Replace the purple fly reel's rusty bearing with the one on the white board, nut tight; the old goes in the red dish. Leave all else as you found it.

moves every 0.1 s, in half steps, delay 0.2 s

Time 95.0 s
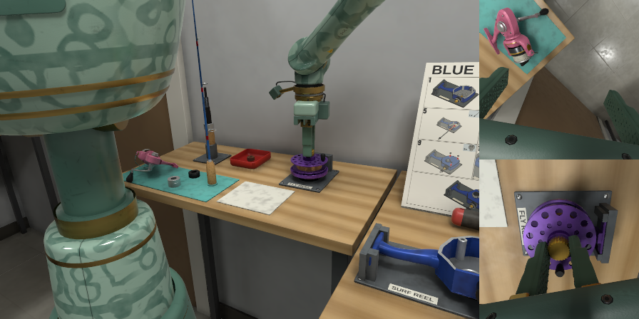C520 R536572446500600500540500592023e562466401 L408541473500600499400500498110e383502408

hold
R502498501500498500510
R502498501498498499507
R500500500
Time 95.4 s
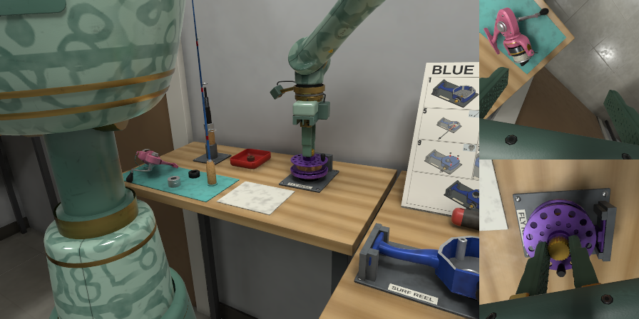C520 R536572446500600500540500592033e562466401 L408541473500600499400499498110e383502408

R498500499500500500500
R498500499502476501500
R498500499502434501500
R500500500500406500500
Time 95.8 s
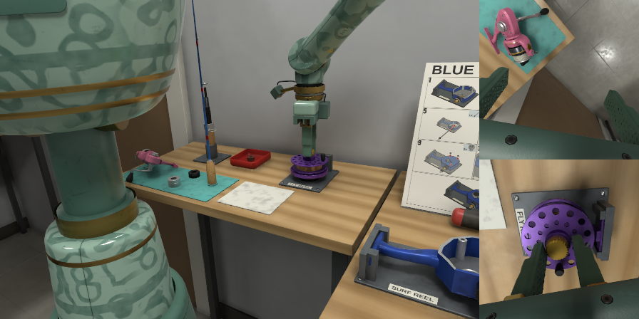C520 R536572446500600500533500594030e562466401 L408541473499600499400499498110e383502408

R500500500500400500500e501492511
R500498500500398500500
R500498500500398500500
R500500497502398501500
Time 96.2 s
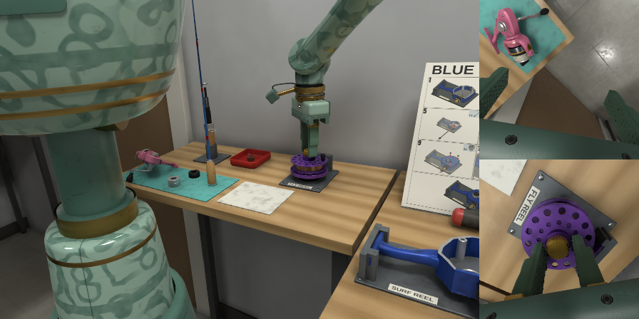C520 R537572446500600500460500592030e563465403 L408541473499600499400499498110e383502408

R498500499502398501500
R500498500500398500500
R500498500500398500500
R500500500502398501500
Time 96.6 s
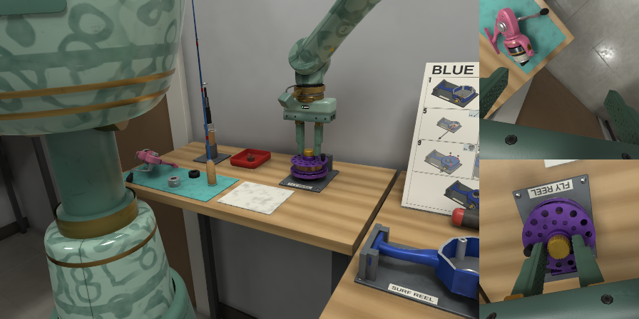C520 R536572446500600500407500536030e563464404 L408541473499600499400499498110e383502408

R500500500502396501500e501492511
R501498498501396498500
R500498500501398498500
R500500500500398500500
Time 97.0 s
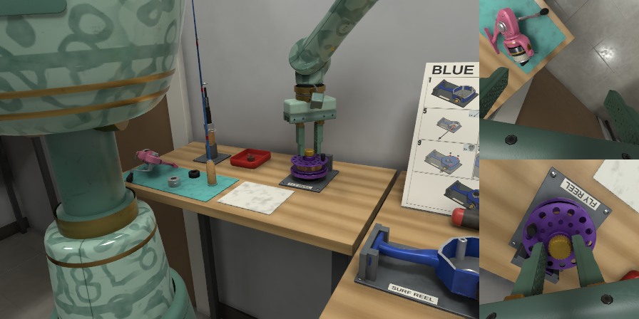C520 R537572446500600500409500459030e563463406 L408541473499600499400499498110e383502408

R498500499500398500500
R500498500500398500500
R500498500502398501500
R501500498502398501500
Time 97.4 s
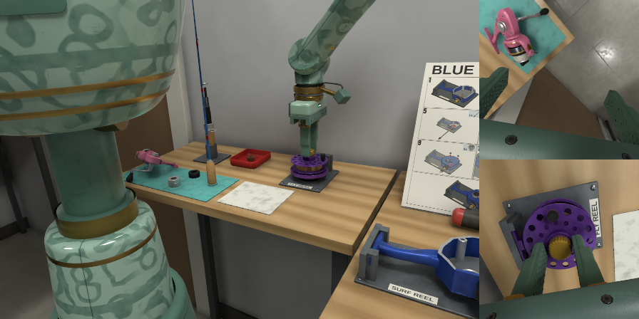C520 R536572446500600500465500406030e563462407 L408541473499600499400499498110e383502408

R501500498500398500500
R500500500500398500500
R498500499500398500500e498492512
R500498500502398501500
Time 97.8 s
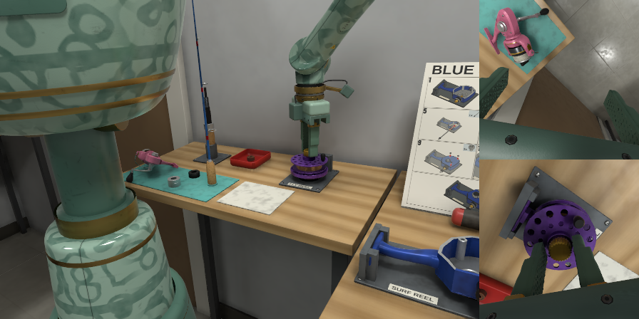C520 R537572446500600500541500409030e563461408 L408541473499600499400499498110e383502408

R500498500502398501500
R498500499500422500500
R498500499500462500500
R500498500
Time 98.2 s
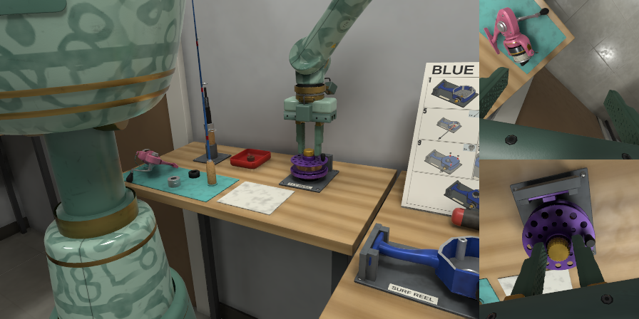C520 R536572446500600500591500458030e563460410 L408541473499600499400499498110e383501408

hold
R500500500500502500470
hold
R501500498
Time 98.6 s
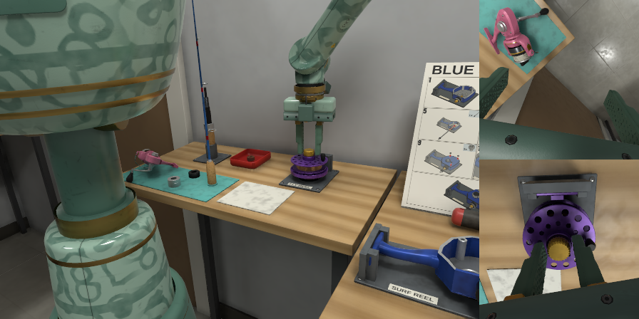C520 R536572446500600500592500462023e563460410 L408541473499600499400499498110e383501408

hold
R501500498500524500500
R501500498500568500500
R501500498500600500500
R500500500498608499500
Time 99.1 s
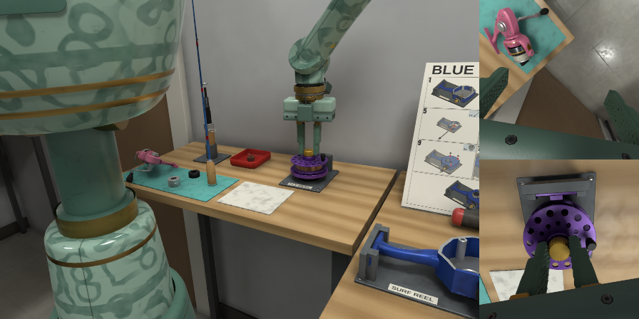C520 R536572446500600500585500448023e563460409 L408541473500600499400499498110e383501408

R500500500498608499500
R500500500500608500500
R500500500498608499500
R499500502498608499500e500502500
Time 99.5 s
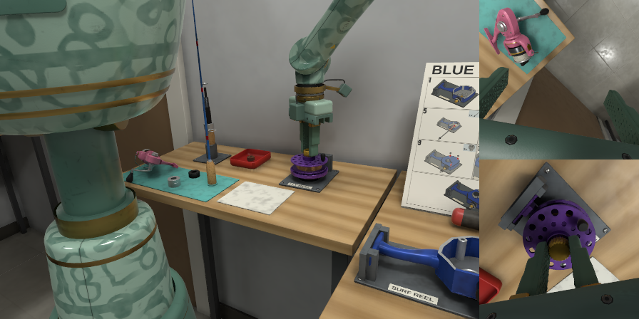C520 R537572446500600500520500402023e563462407 L408541473499600499400499498110e383501408

R499500502498608499500
R499500502499610502500
R500500503500610500500
R500500503500608500500
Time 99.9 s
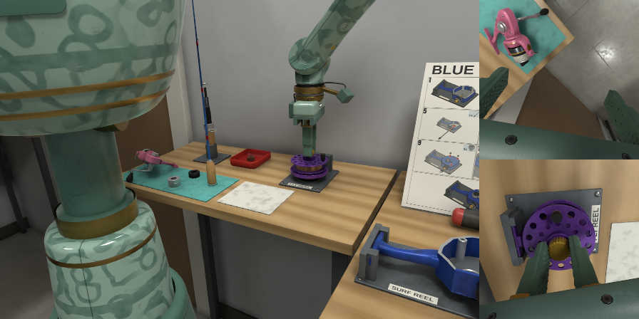C520 R537572446500600500441500419023e563462406 L408541473499600499400499498110e384502408

R500500503499608502500
R502500504499610502500
R502500504500610500500
R502500504500608500500
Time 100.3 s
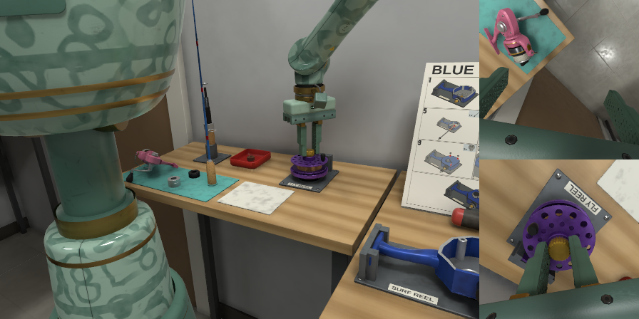C520 R536572446500600500401500490023e563464405 L408541473500600499400500498110e383502408

R502500504500610500500e498502499
R503500505500610500500
R505500504500610500500
R505500504498610499500
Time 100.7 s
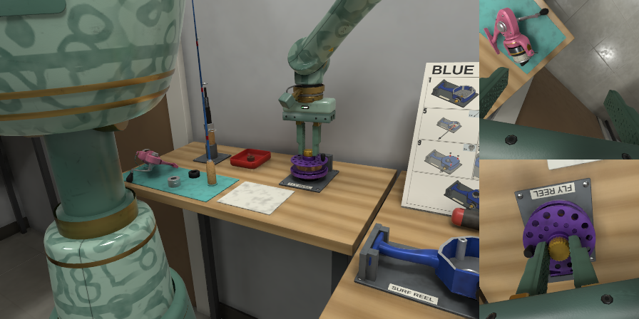C520 R536572446500600500426500567023e563465404 L408541473500600499400500498110e383501408

R505500504498608499500
R505500504500608497500
R504500501500584497500
R504500501500542500500
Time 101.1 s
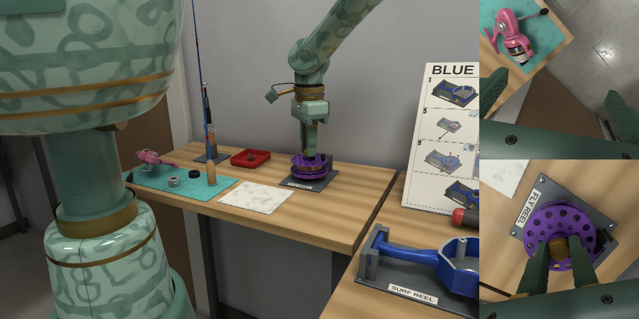C520 R536572446499600500500500600023e562466402 L408541473500600499400499498110e383502408

hold
hold
R500500503501502498510
R500500503501502498507
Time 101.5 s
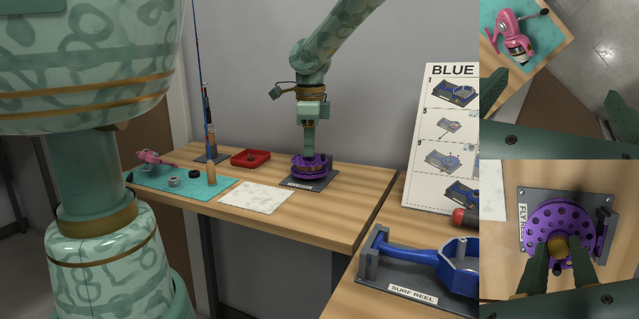C520 R537572446499600500527500596024e562466401 L408541473499600499400499498110e383502408

hold
hold
R498496499500498500500
R498478499500490500500
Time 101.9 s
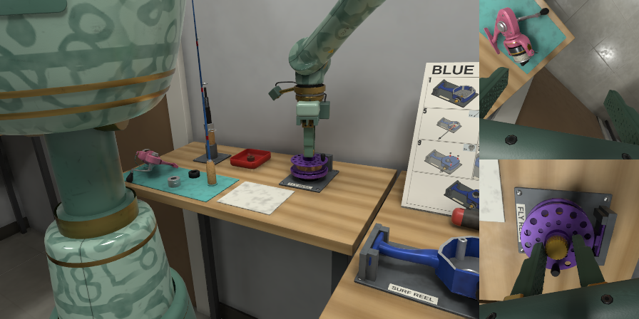C520 R537572446500600500528500596031e562466401 L408541473499600499400499498110e383502408

R500458497500480500526
R496440486500468500500
R491430477500458500540
R489432470500454500538
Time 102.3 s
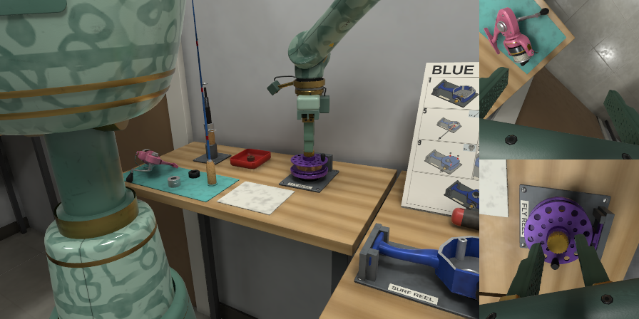C520 R536566446500600500517500598057e566461400 L408541473499600499400499498110e383502408

R489442467499454502523
R489458473499464502500
R493472481500476500500
R498486490
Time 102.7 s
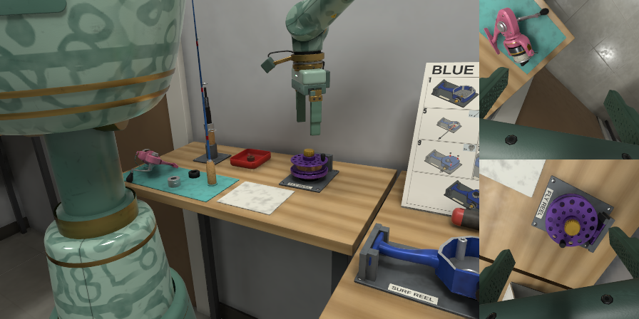C520 R534552439500600500484500599110e570451396 L408541473499600499400499498110e383501408

R500496497
hold
hold
hold
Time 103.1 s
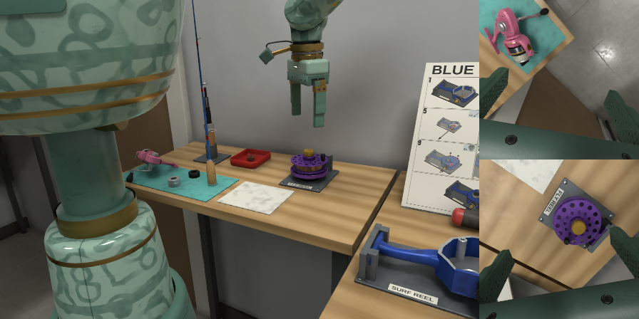C520 R534549438500600500477500597110e571449395 L408541473499600499400499498110e383502408

R498500499500498500500
hold
hold
R500498500
hold
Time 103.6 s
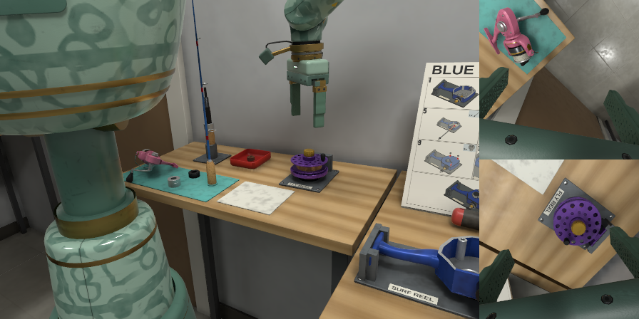C520 R533549438500600500476500597110e571449395 L408541473499600499400499498110e383502408

hold
hold
hold
hold
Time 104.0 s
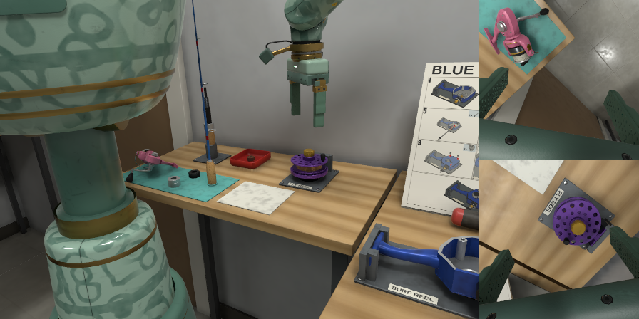C520 R533549438500600500476500597110e571449395 L408541473499600499400499498110e383502408

hold
hold
hold
hold
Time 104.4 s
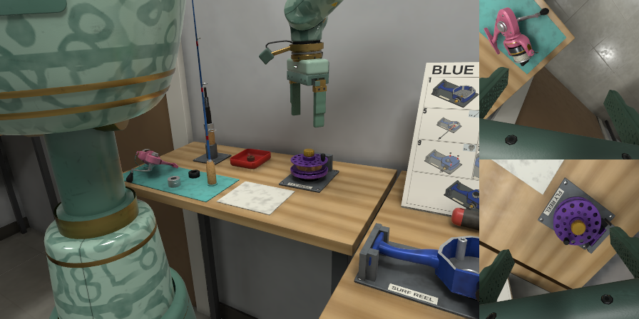C520 R533549438500600500476500597110e571449395 L408541473499600499400499498110e383502408

done
